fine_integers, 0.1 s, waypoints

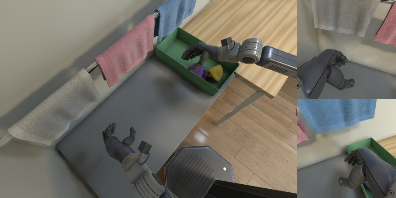R 488 -253 182, 35 65 -67, 85 -52 -6, 52, tips 15 14 124, 21 80 125, 4 81 125, -13 82 122, -27 84 109. L 489 146 187, 47 -59 -66, -84 -54 -11, 53, tips 15 -13 124, 21 -81 125, 4 -81 125, -13 -82 122, -28 -84 109. Camera 315 171 775, 28 -28 -92, -74 -67 -3
48848,-25302,18166,-22228,-12052,-9299,5201,1497,1386,12444,2127,8035,12531,418,8141,12532,-1263,8219,12200,-2743,8381,10931,48891,14611,18735,22609,-13063,11046,5342,1515,-1270,12436,2104,-8082,12512,415,-8140,12515,-1256,-8188,12192,-2765,-8405,10944

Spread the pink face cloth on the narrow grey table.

48653,-23890,18815,-21974,-11195,-10636,4916,1497,1486,12444,2127,7935,12531,405,7987,12531,-1263,8019,12200,-2744,8341,10929,48831,13527,19231,22216,-11909,12223,5379,1524,-1291,12438,2107,-8089,12511,435,-8055,12515,-1258,-8078,12191,-2790,-8362,10976
